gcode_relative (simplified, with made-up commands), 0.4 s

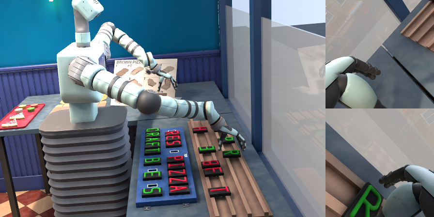R 621 -230 47, 0 0 -100, 99 -10 0, 81, tips 13 -9 103, 18 86 105, 3 89 105. L 377 421 157, 1 0 -100, -100 0 -1, 81, tips 13 9 104, 18 -87 105, 3 -89 105. Base. Camera 354 -1799 743, -1 95 -30, 100 -2 -8

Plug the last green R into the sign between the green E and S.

T1 G91 G1 X-0.1 Y-0.7 Z-12.8
